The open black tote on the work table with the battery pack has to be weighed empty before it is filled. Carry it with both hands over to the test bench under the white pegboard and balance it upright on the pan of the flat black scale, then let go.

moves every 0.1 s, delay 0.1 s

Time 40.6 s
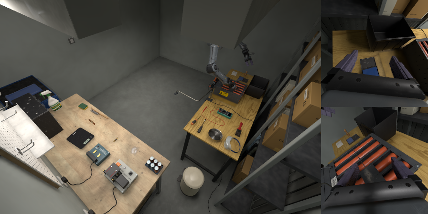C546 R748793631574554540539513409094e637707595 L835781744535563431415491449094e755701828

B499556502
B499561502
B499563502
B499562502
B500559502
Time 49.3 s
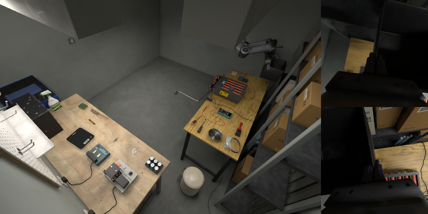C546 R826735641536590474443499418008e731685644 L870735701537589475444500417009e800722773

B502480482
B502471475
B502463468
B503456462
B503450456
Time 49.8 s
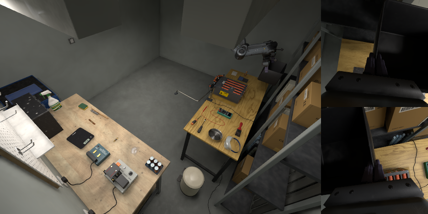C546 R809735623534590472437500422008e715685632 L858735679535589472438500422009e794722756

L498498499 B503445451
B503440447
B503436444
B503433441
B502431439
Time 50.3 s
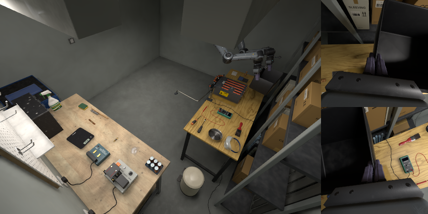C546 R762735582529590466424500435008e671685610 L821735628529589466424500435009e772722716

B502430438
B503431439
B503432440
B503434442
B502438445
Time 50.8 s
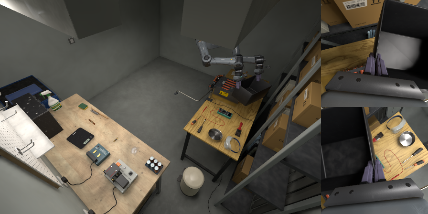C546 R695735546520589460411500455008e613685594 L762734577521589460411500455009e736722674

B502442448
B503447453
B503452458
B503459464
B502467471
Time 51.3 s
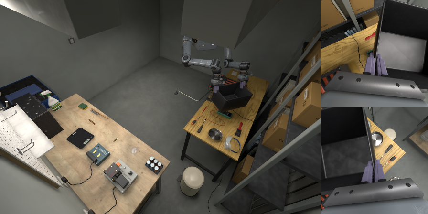C546 R635735529512589457404500472008e563685591 L707735546512589457404500472009e700722647

B502475478
B501482484
B501491491
B501497497
B504499497
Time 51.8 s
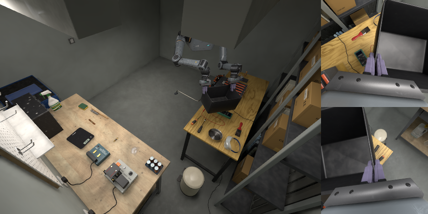C546 R609735525508590456402499480008e543685593 L682735537509589456402500480009e683722638

B509498494
B514496489
B519494485
B524492481
B528491478
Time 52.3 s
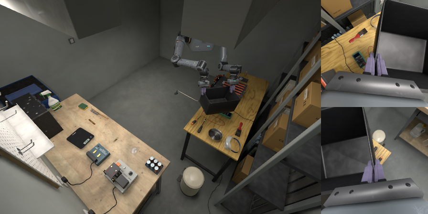C546 R604735520507590456401500483008e540685590 L678735530508589456401500483009e681722630

B532490474
B536488471
B539486468
B543485465
B547485462
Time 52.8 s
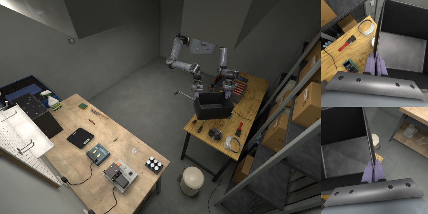C546 R583735503503590455400500493008e526685579 L657735505503589455400500493009e671722605

B551483459
B554482456
B556481454
B558480452
B561479450
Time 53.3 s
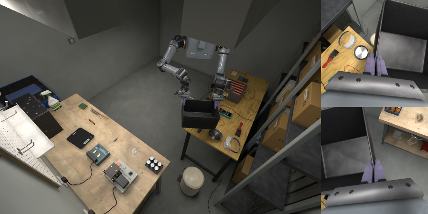C546 R548735482495590456400500509008e504685566 L621735472496589455400500509009e651722568

B564478449
B566477447
B567476446
B568476444
B569476444
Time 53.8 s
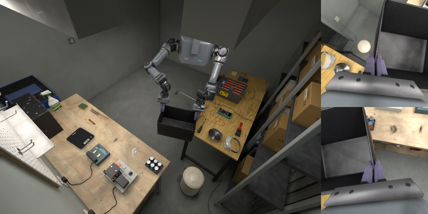C546 R500735464487590457404500529008e473685555 L570735440487589457404500529009e618722528

B569475443
B569475443
B570475443
B570476444
B569476444
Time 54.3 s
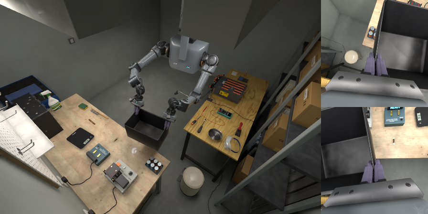C546 R444735455478590461413500549008e438685550 L507735417478589461413500549009e573722493

B568476444
B567476445
B565477447
B563478449
B561479450
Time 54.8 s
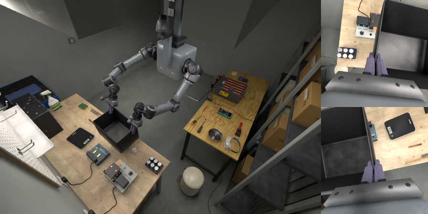C546 R389735459470589467425500566008e403685553 L443735408470589466425500566009e523722468

B559480452
B557481454
B554482457
B550483459
B547484462
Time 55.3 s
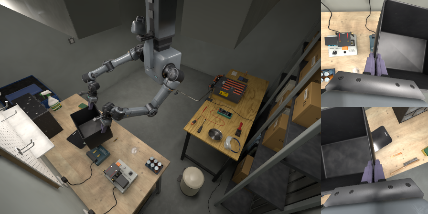C546 R344735471465589473438500579008e375685561 L387735411465589472438500579009e477722456

B544485464
B540487467
B536488471
B531490475
B527491478
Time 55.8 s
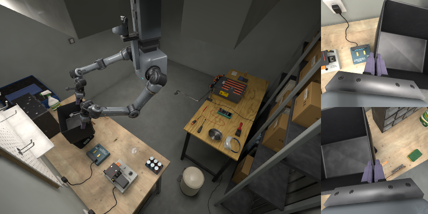C546 R312735485461589478449500586008e355685570 L348735420461589477449500586009e443722452

B523493481
B515492485
B507492489
B503494492
hold
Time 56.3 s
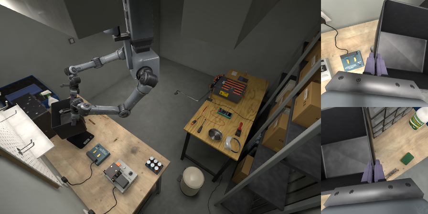C546 R298735495460589480455500589008e347685577 L329734427460589480455500589009e427722453

hold
hold
hold
hold
R499507497500501500500e499497499 L498507496500501500500
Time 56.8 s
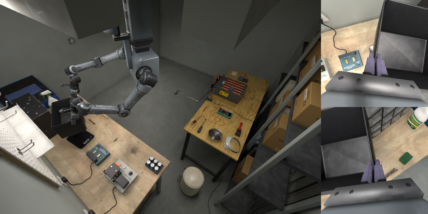C546 R298735496460590481456499590008e346685578 L328735429460589480455500590009e426722454

R498516493e499496498 L496516492
R497528488500503501500e501501493 L493528487500503501500
R496538485500504501500e504509488 L491538484500504501500
R496546484499504501500 L492546483500504501500
R496548486499504501500 L492548485499504501500
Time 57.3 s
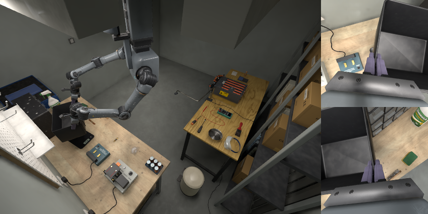C546 R297747492460590482457500590008e347686575 L326747424460590481457500590009e429721445

R497545489500505501500 L493546488500504501500
R497541491 L495542491500504500500
R497535494499504501500 L497536495500504501500
R498530497499504501500 L498531498e503501498
R498524498 L499525500500504500500e501502501
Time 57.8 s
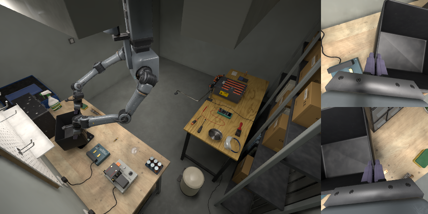C546 R296772486459590482460500592008e352694568 L322771417459589482460500592009e432719435

R497518499500504501500 L499519500e501500500
R497510499 L499512501
R497505500 L500507502
R498502500
R499500500 L501502502500504500500
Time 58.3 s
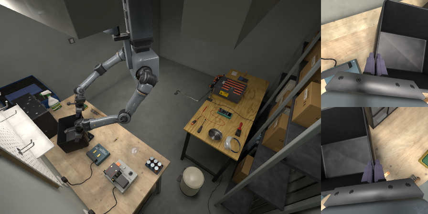C546 R296781486458589483461500592008e354697565 L322781416458589482461500592009e432719435

L501501502
hold
hold
R499500500 L501501502
R499501500500503500520 L501502502500503499520
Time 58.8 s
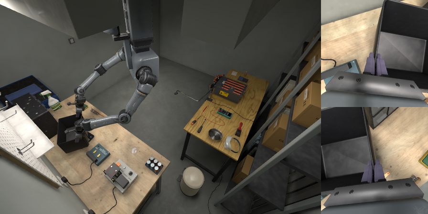C546 R296781486458589483461500592008e354697565 L322781416457589482461500592009e432719435

hold
hold
hold
hold
hold
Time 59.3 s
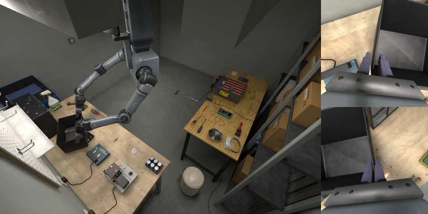C546 R295781486458589483462500593015e354697565 L322782417458589483463500593029e432719435

hold
hold
R500499500 L500499500
R501493500 L501493500
R503484501 L503484501
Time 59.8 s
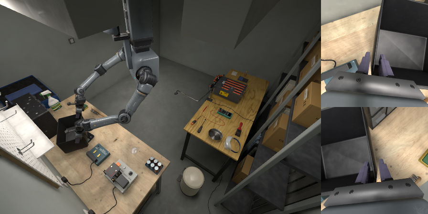C546 R296781486457589484464500593028e354698565 L322781417458589484464500593029e432719435

R506472503 L506472502
R510462505 L510463504
R516458506 L516459507e509511510
R522459508 L522459509e509515519
R529464511 L530464512
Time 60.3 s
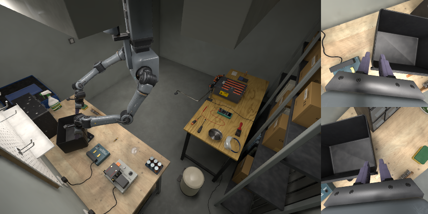C546 R300765487457589483464500593028e351694571 L327765419457589483464500593029e436722436

R534469512e496494513 L534469512
R535477513e493487511 L535478512
R532484512e491481509 L532485511
R524491509e494486506 L524492509
R515496506e497492502 L515496506
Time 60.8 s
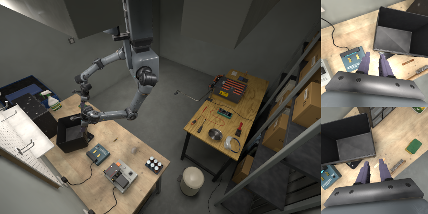C546 R317750494457589483463500593028e348689579 L344750425457589484464500593029e440732456

R507499503e498496501 L507498502
hold
hold
hold
hold
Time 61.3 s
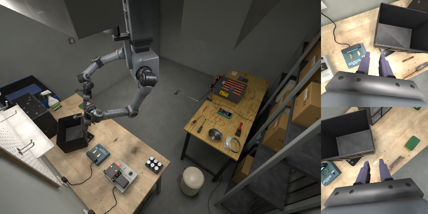C546 R321749496457589484464500593028e347686579 L348749427458589484464500593029e440733463

hold
hold
hold
hold
hold
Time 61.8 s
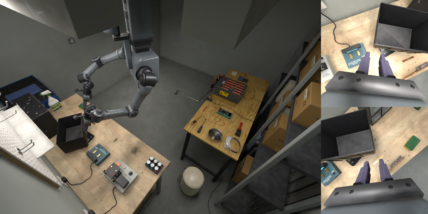C546 R321749496457589484464500593028e347686579 L348749427458589484464500593029e440733463

hold
hold
hold
hold
hold
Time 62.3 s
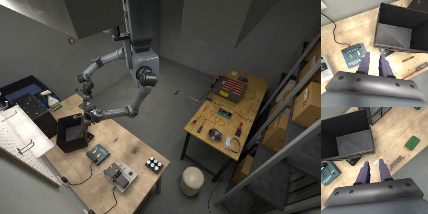C546 R321749496457589484464500593028e347686579 L348749427458589484464500593029e440733463

done
